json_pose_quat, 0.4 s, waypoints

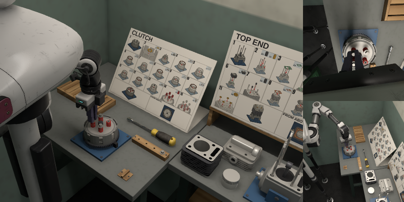R 533 17 908, 0 1 -100, 100 1 0, 9. Base. Camera -182 -522 1643, 74 33 -59, 45 -89 6
{"arm": {"position": [0.533, 0.017, 0.908], "rotation": [0.003, -0.704, -0.710, -0.002], "gripper": 0.009}, "base": [0.000, 0.000, 0.000]}

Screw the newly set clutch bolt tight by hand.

{"arm": {"rotation": [0.001, -0.936, -0.352, -0.003], "gripper": 0.000}}
